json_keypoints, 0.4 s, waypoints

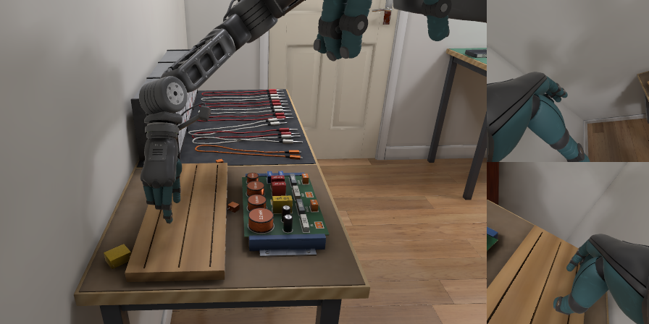R 544 -171 72, -7 -3 -100, 51 86 -6, 33, tips 15 14 124, 16 80 125, 6 44 74, -10 40 66. L 449 243 459, 0 0 -100, -100 0 0, 96, tips 15 12 123, 21 -106 124, 4 -106 125, -13 -107 122. Base. Camera 702 497 514, -38 -81 -45, -90 43 -1
{"right": {"points": [552.7, -167.7, 191.4, 530.9, -193.8, 73.3, 557.8, -148.7, 70.1], "thumb": [15.1, 14.0, 124.2], "index": [15.6, 79.6, 125.3], "middle": [6.1, 43.6, 74.2], "ring": [-9.9, 40.1, 65.7]}, "left": {"points": [448.7, 242.5, 579.3, 390.6, 242.5, 459.3, 506.6, 242.5, 459.3], "thumb": [15.1, 12.0, 123.1], "index": [21.1, -105.7, 124.2], "middle": [4.0, -106.2, 125.3], "ring": [-12.5, -106.9, 121.5]}, "base": [0.0, 0.0, 0.000]}

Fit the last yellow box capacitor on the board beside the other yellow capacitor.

{"right": {"points": [609.8, -144.6, 188.6, 592.3, -175.7, 71.0, 635.9, -146.8, 68.6], "thumb": [15.3, 14.2, 124.2], "index": [15.6, 79.8, 125.3], "middle": [6.1, 43.6, 74.3], "ring": [-9.9, 40.4, 65.1]}, "base": [0.1, 0.1, 0.000]}
